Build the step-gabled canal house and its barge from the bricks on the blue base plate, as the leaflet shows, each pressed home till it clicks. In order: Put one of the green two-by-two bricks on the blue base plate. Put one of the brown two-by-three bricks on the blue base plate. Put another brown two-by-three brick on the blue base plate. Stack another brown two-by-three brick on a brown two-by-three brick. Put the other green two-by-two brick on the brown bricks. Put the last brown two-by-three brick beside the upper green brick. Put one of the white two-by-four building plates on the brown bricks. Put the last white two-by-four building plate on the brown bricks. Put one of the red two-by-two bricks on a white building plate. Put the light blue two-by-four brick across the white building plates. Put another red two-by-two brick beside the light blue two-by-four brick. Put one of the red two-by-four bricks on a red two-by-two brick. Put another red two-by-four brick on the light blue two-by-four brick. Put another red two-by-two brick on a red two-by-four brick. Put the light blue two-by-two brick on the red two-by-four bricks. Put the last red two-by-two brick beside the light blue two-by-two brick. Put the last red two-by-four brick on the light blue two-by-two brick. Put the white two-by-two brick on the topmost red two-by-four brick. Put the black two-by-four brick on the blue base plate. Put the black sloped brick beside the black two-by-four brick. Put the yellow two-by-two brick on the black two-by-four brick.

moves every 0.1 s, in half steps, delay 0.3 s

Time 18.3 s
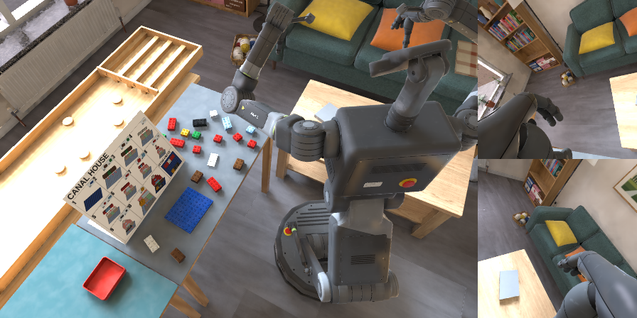C558 R640696498500600500494500600096t515488623i521606624m504606625r487607622l472604602e710681451 L531706503500600500506500400043t515482624i524424625m506424625r490460566l478461559e494716442

L420496464500510500500e411462416
L399498455500514500500e412468398
L384498451500516498500e423480390
L378504448500518498500
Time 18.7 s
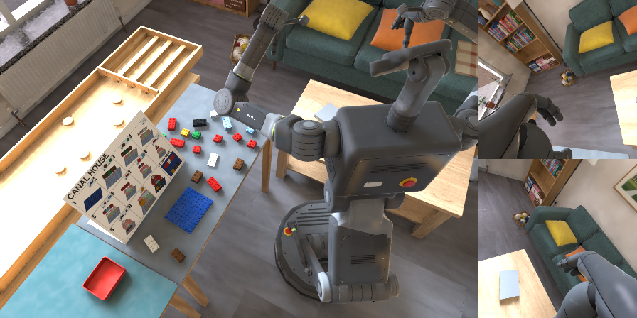C558 R640696498500600500494500600096t515488623i521606624m504606625r487607622l472604602e710682451 L525707500500600500503500400043t515482624i524424625m506424625r490460566l478461559e488713438

L380510448500518500500
L382516450500520500500e460488389
L388526451500520500500e469482392
L393532454500518500500e476470400
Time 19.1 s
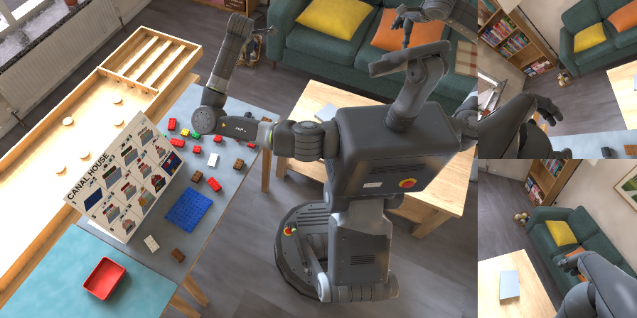C558 R640696498500600500494500600096t515488623i521606624m504606625r487607622l472604602e710682451 L501707490500600500491500400043t515482624i524424625m506424625r490460566l478461559e472709416

L411534461500514502500e487482423
L426536469500512502500e497508453
L435542472500512500500e504534474
L432556470500512500500e510558485
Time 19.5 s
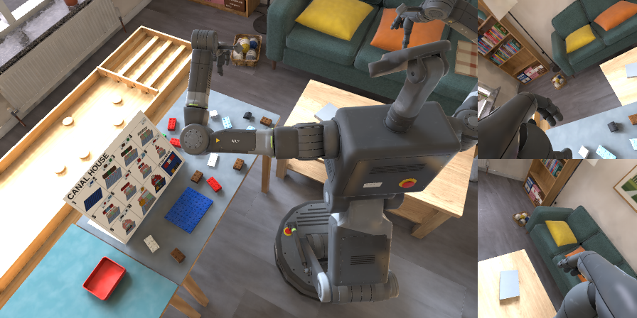C558 R640696498500600500494500600096t515488623i521606624m504606625r487607622l472604602e710682451 L477713481500600500478500402043t515482624i524424625m506424625r490460566l478461559e465704394

L424572467500510502500
L422592466498510502500
L430606470498510502500
L443616474498508502500
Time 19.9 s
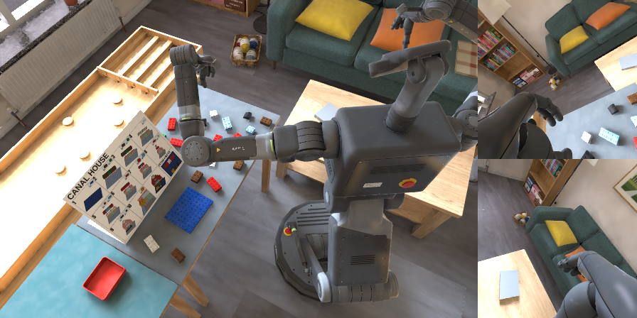C558 R640696498500600500494500600096t515488623i521606624m504606625r487607622l472604602e710682451 L463723475500600501470501405043t515482624i524424625m506424625r490460566l478461559e466710387

L456620480500506502500
L466626485
L473630488500502502500
L483626491500502502500
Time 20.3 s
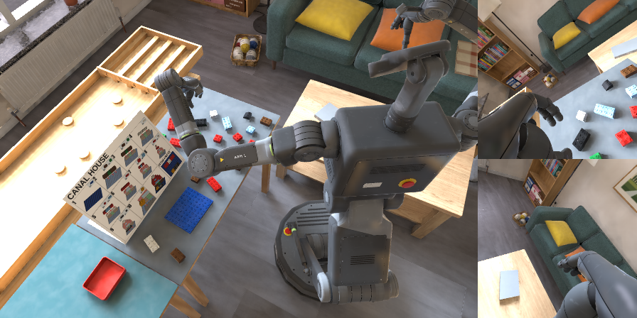C558 R640696498500600500494500600096t515488623i521606624m504606625r487607622l472604602e710682451 L449746469500600500464500407043t515482624i524424625m506424625r490460566l478461559e469723384

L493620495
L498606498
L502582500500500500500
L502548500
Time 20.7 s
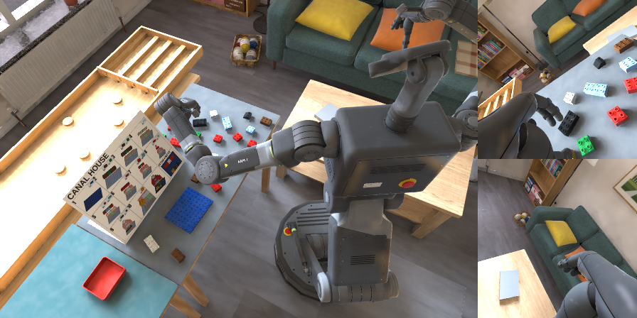C558 R640696498500600500494500600096t515488623i521606624m504606625r487607622l472604602e710682451 L443772467500600500462500407043t515482624i524424625m506424625r490460566l478461559e474733383

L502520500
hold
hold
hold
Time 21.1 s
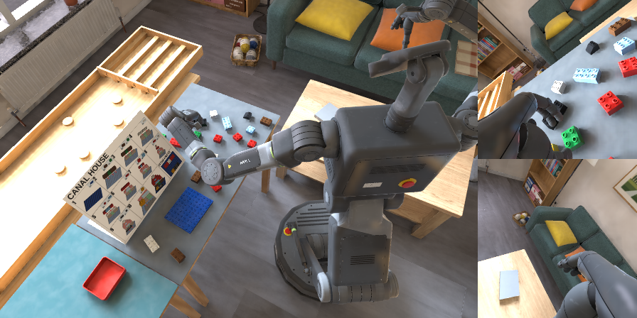C558 R640696498500600500494500600096t515488623i521606624m504606625r487607622l472604602e710682451 L443788467500600500462500407043t515482624i524424625m506424625r490460566l478461559e478739385

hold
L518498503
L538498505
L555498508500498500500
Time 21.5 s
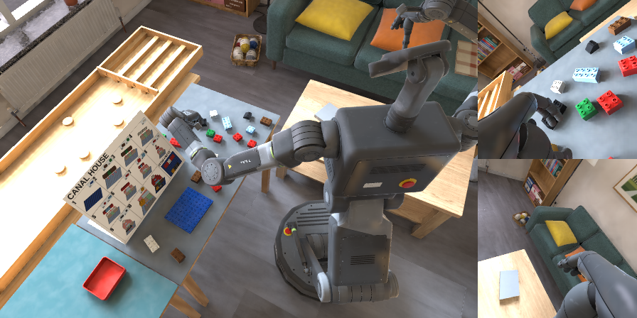C558 R640696498500600500494500600096t515488623i521606624m504606625r487607622l472604602e710682451 L443788467500600500462500407043t515482624i524424625m506424625r490460566l478461559e478739385

L561496509500496500500
L557498508500496500500e509512477
L548498507
L528498504
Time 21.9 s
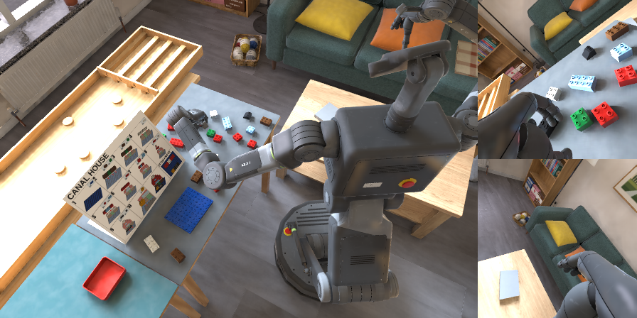C558 R640696498500600500494500600096t515488623i521606624m504606625r487607622l472604602e710682451 L451788468500600500463500407043t515482624i524424625m506424625r490460566l478461559e480742383

hold
hold
hold
L506514501
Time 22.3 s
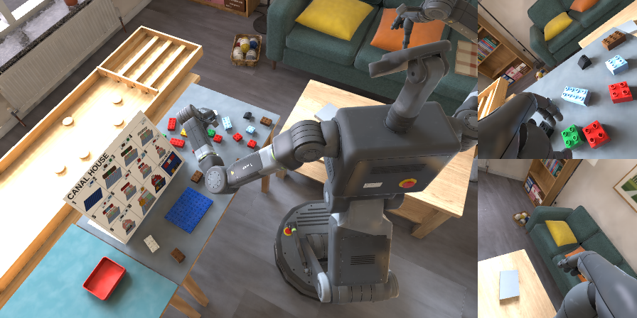C558 R640696498500600500494500600096t515488623i521606624m504606625r487607622l472604602e710682451 L459788469500600500464500407043t515482624i524424625m506424625r490460566l478461559e481744379

L510530501
L510540501
L506540501
L502534500
L502524500
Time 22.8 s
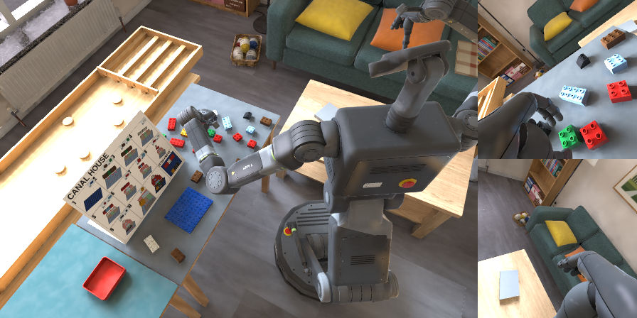C558 R640696498500600500494500600096t515488623i521606624m504606625r487607622l472604602e710682451 L459791470500600500465500407043t515482624i524424625m506424625r490460566l478461559e482745380

hold
hold
Lt499499501
hold
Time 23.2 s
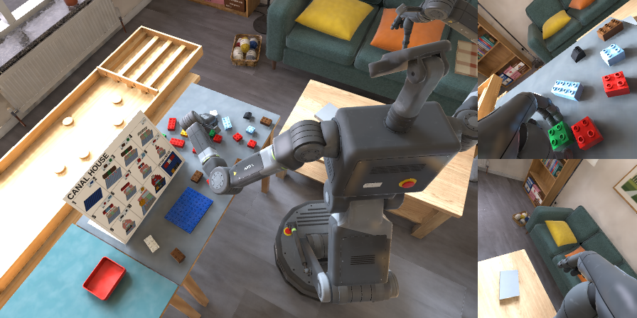C558 R640696498500600500494500600096t515488623i521606624m504606625r487607622l472604602e710682451 L460798470500600500464500407043t516483624i524424625m506424625r490460566l478461559e484747381

hold
L500496498
L500486498
L500484500
hold
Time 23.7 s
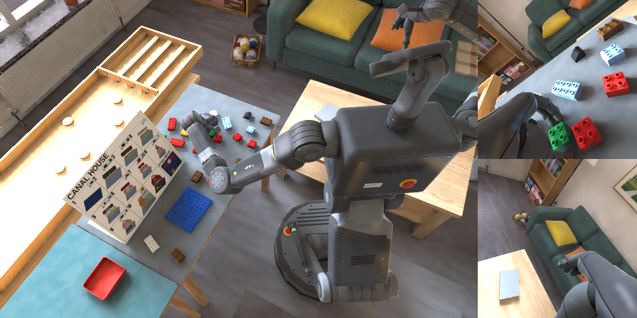C558 R640696498500600500494500600096t515488623i521606624m504606625r487607622l472604602e710682451 L460798470500600500464500407043t515482625i524424625m506424625r490460566l478461559e484747381

hold
hold
L502496500t500496499i500502500m500502500
L502496500t500490499i500508500m500508500
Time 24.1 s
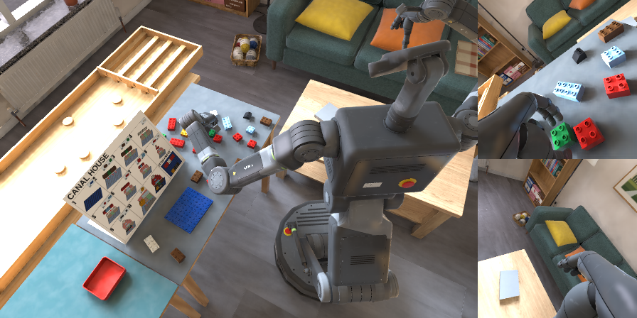C558 R640696498500600500494500600096t515488623i521606624m504606625r487607622l472604602e710682451 L460796470500600500464500407042t515482625i524424625m506424625r490460566l478461559e484747380

Lt500488499i500511500m500511500
Lt500499500i500502500m500502500
Lt501489498i499504499m500503499r500500499l501500499
L502492498t503473490i498511496m500510495r500500497l501499498
L501474496500498500500t505459482i498519494m499518492l501500497
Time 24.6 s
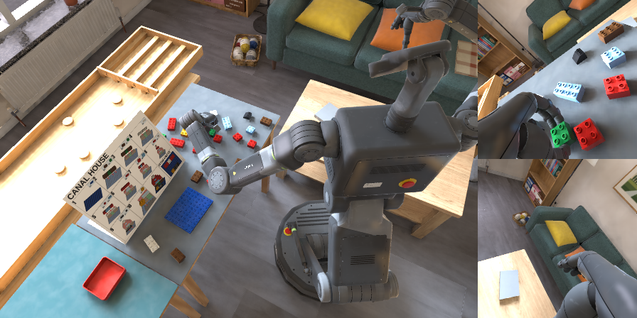C558 R640696498500600500494500600096t515488623i521606624m504606625r487607622l472604602e710682451 L460796470500600500464500407029t515475624i524430625m506430625r490460566l478461559e484746380

L500454486500496500500t505463483i498520494m499519492r500500497
L497448451500484500500t505463483i498522493m499521492r500500497l501500498
L494458414500470500500r500500497l501500498
L490476385500458500500r500500497l500500498
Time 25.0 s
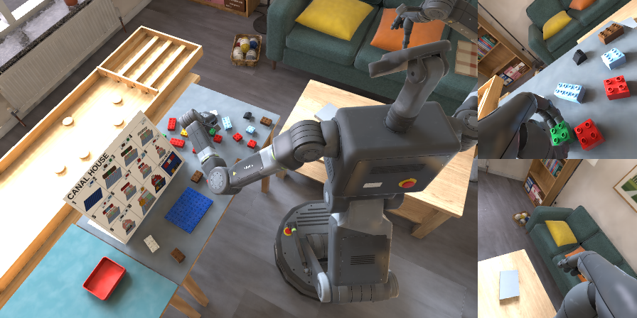C558 R640696498500600500494500600096t515488623i521606624m504606625r487607622l472604602e710682451 L460794470500600500465500406026t515471623i523431625m506431625r490460564l479460557e483746379

L486490373500450500500m500519492r500500497l500500498
L485498366498444500500t504464483i497520493l500500498e577522390
L485500364498442500500t504465484i497519494m500518492r500499497l500499498e589522400
L487500367498440500500t504466485m499517493l500499498
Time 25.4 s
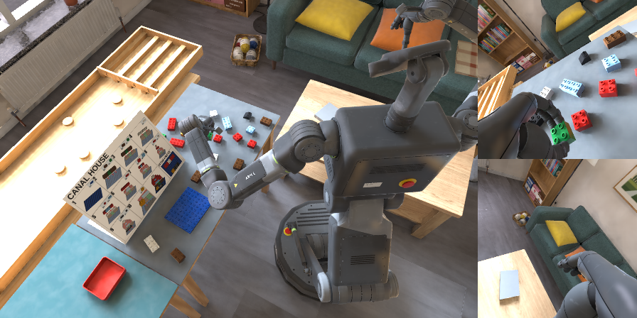C558 R640696498500600500494500600096t515488623i521606624m504606625r487607622l472604602e710682451 L458786455500600501483501402025t515472624i524431625m506432625r490460561l479461555e486745363

L487500367498438500500i498518494
L487500367498438500500r500499499l500499499
L487500369500438500500t503467486l500499499
L487502369500440500500
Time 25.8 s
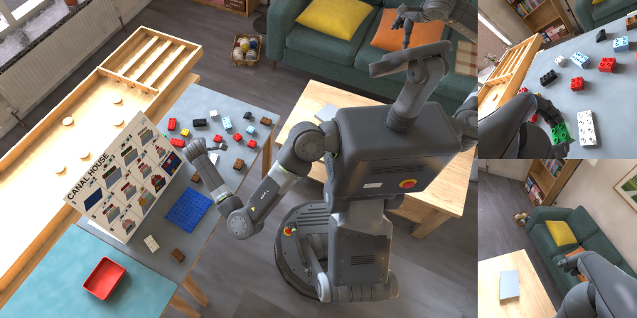C558 R640696497500600500494500600096t515488623i521606624m504606625r487607622l472604602e710681451 L455785427500600501523501403025t515472624i523431625m507431625r490460558l479460552e503749341

L487502369498444500500r499499499
L486502377498450500500
L486506385498456500500
L492516414498470500500r500498499e546502492
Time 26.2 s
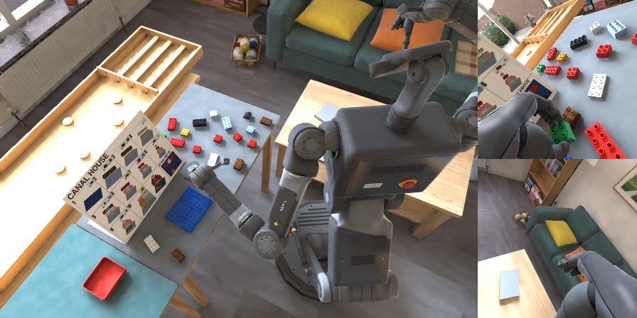C558 R640696497500600500494500600096t515488623i521606624m504606625r487607622l472604602e710682451 L452785400500600501562501422025t515472624i523431625m506431625r490459557l478459551e523750329

L494524443498480500500
L498524473
L499518492
L500510502
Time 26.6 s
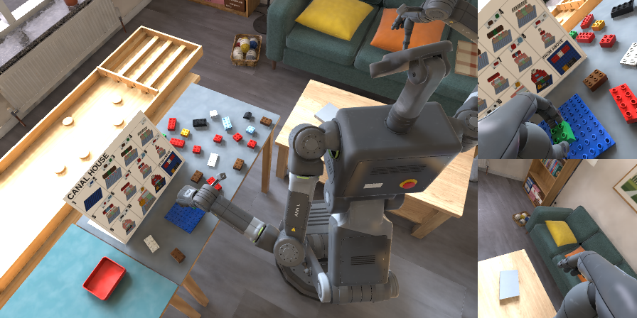C558 R640696497500600500494500600096t515488623i521606624m504606625r487607622l472604602e710682451 L449786378500600500582501442025t515472624i523431625m506431625r490458556l478459551e536749324

hold
hold
hold
hold
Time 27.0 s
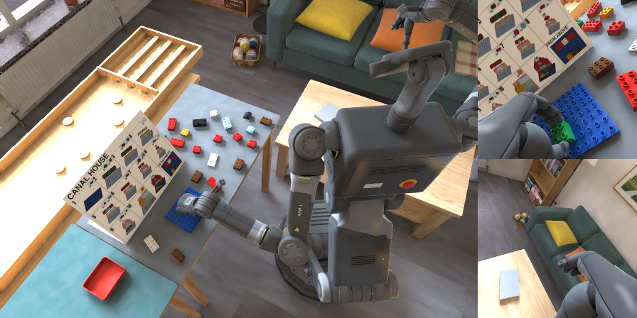C558 R640696497500600500494500600096t515488623i521606624m504606625r487607622l472604602e710682451 L449791373500600500585500447025t515472624i523431625m506431625r490457556l478459551e538750325

hold
L499498504
hold
L501500504
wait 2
L502500500
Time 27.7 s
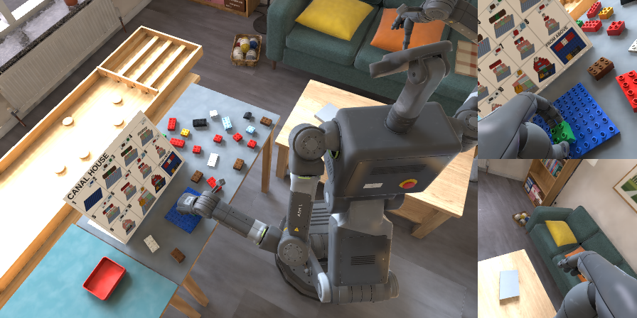C558 R640696497500600500494500600096t515488623i521606624m504606625r487607622l472604602e710682451 L449791373500600500585500447025t515472624i523431625m506431625r490457556l478459551e538750325

L504502501
L504504501
L502506502
L502508502
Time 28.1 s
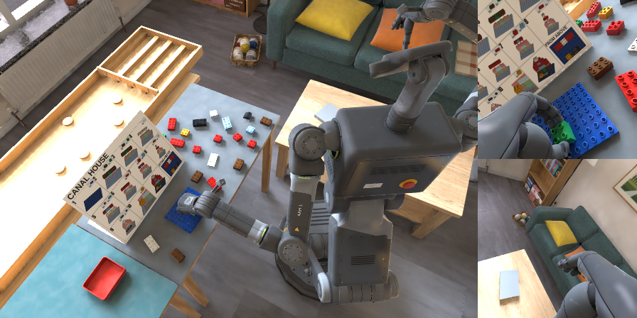C558 R640696497500600500494500600096t515488623i521606624m504606625r487607622l472604602e710682451 L449791373500600500585500447025t515472624i523431625m506431625r490457556l478459551e538750325

L500508502
hold
hold
L502500502
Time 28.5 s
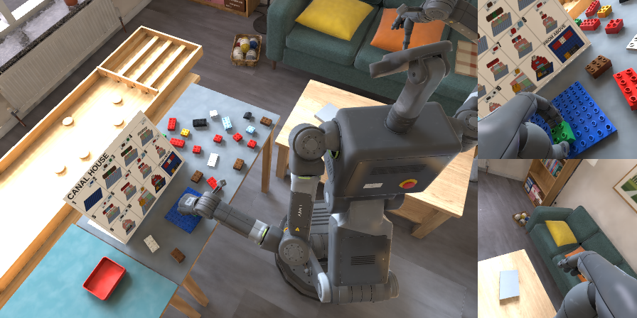C558 R640696497500600500494500600096t515488623i521606624m504606625r487607622l472604602e710682451 L450793373500600500585500447025t515472624i523431625m506431625r490457555l478459551e539751325

hold
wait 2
L500506502500502500500
L500512502
L500518502500500500500
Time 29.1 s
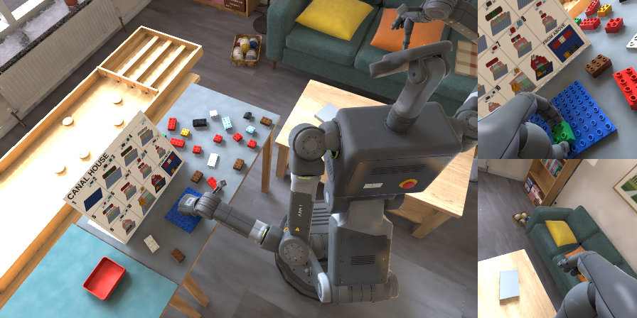C558 R640696497500600500494500600096t515488623i521606624m504606625r487607622l472604602e710682451 L449793373500600500585500447025t515472624i523431625m506431625r490457556l478459551e539751326

L500522502t502466486i499517495
L500520502
L500516500
L500510500t505465485i498517495
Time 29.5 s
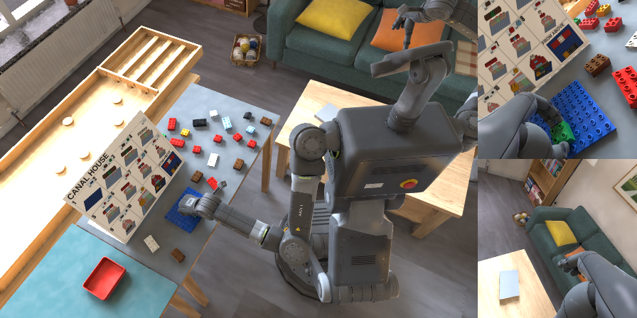C558 R640696497500600500494500600096t515488623i521606624m504606625r487607622l472604602e710682451 L449795373499600500585501447025t514472624i523432625m506432624r490457556l478459551e539751326

L500504502
L500504502
hold
hold
L500502502t503472490i498513496m499513495
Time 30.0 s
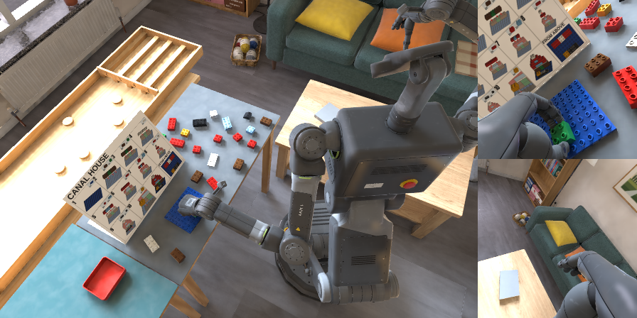C558 R640696497500600500494500600096t515488623i521606624m504606625r487607622l472604602e710682451 L449794373499600500585501447025t515472624i524432625m506432624r490457556l478459551e539751326

L500500502t501490498i499505499m500505499
Lt500501500i500499500m500499500
L500496502t500501500
L501480504t500501500i500498500m500498500
L504458513t500502500i500498500m500498500
L509438536498498502500t500506500i500494500m500494500r500501501l500501501
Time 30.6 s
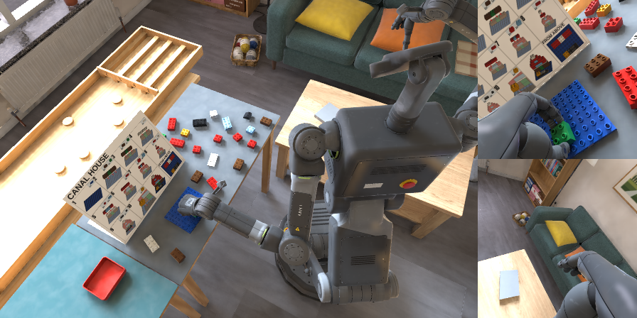C558 R640696497500600500494500600096t515488623i521606624m504606625r487607622l472604602e710682451 L449794373499600500585501447027t515474624i523431625m506431625r490457555l478459551e539751326

L515434563496496501500t500509500i500493500m500494500r500501502l501502503
L523450592493494503500t500506500i500496500m500496500r500502506l501502505
L530474612493494503500m500499500r500501504
L539488621493492503500i500501500r500501507
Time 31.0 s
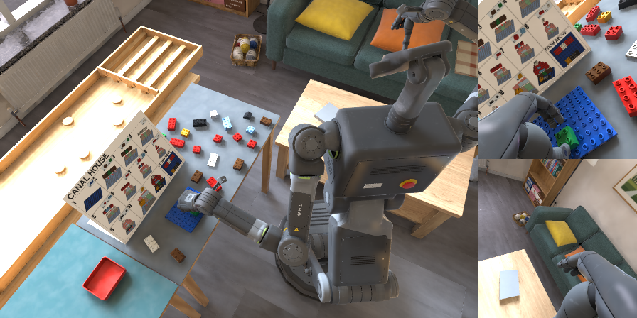C558 R640696497500600500494500600096t515488623i521606624m504606625r487607622l472604602e710682451 L450787376499600500585500447034t514476624i523428625m506428625r490457556l478459551e537750325

L550496616491492505500r500501505l500499503
L565498607491490505500l500500504e470530552
L579498596491490505500l500500503e477526549
L591500582492492503500r500500501e494530556
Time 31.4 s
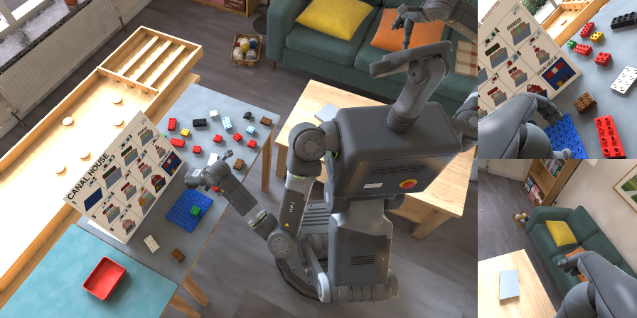C558 R640696498500600500494500600096t515488623i521606624m504606625r487607622l472604602e710682451 L456780397497600495587500451044t514482624i523424625m506424625r490459561l479461556e530757334

L601502573492492503500e513536563
L600510563494494501500e505524549
L589520553494494501500e495514534
L564532536e501508518
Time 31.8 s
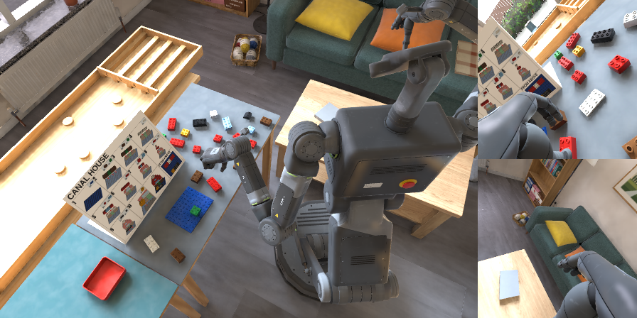C558 R640696497500600500494500600096t515488623i521606624m504606625r487607622l472604602e710682451 L469780415494599489590501457043t514482624i523424625m506424625r490460565l478461559e526763345

L537538522496498499500
L517528509
hold
hold
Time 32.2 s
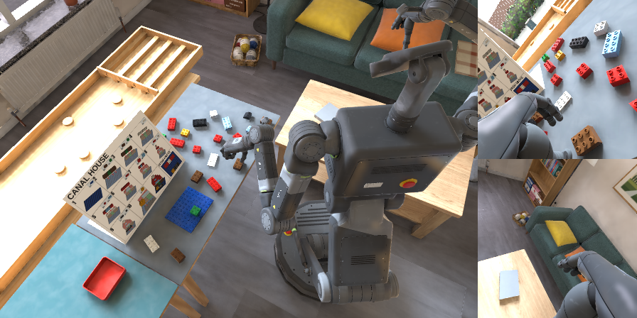C558 R640696498500600500494500600096t515488623i521606624m504606625r487607622l472604602e710681451 L488783426493599485592501461043t514482624i523424625m506424625r490460566l478461559e527767353

hold
hold
hold
L498500500
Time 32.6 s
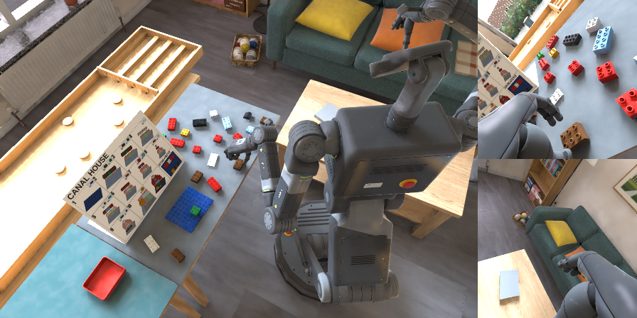C558 R640696498500600500494500600096t515488623i521606624m504606625r487607622l472604602e710682451 L492788428493598483592500462043t514482624i523424625m506424625r490460566l478461559e529768354

hold
L498500500
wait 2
L500510500e495496493
L498522502500498500500e492492487
L498528502e496494487
L498526502e501496490
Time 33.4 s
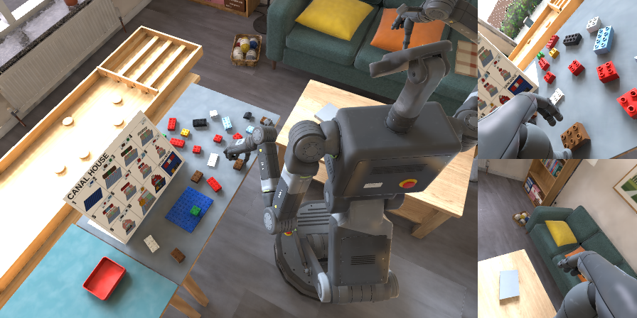C558 R640696498500600500494500600096t515488623i521606624m504606625r487607622l472604602e710682451 L491788428493598484592500462043t514482624i523424625m506424625r490460566l478461559e529767353

L500524500e497496490
L502516500e489494490
L500508500
hold
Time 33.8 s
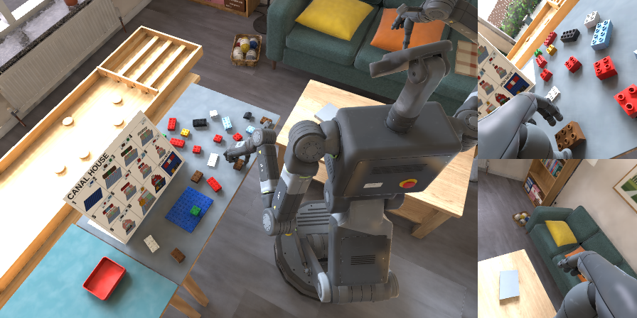C558 R640696498500600500494500600096t515488623i521606624m504606625r487607622l472604602e710682451 L491792428493598483593500462043t514482624i523424625m506424625r490460566l478461559e528766351

hold
hold
L500500502t501495500i500505500m500505500
L500502502t501489500i500511500m500511500
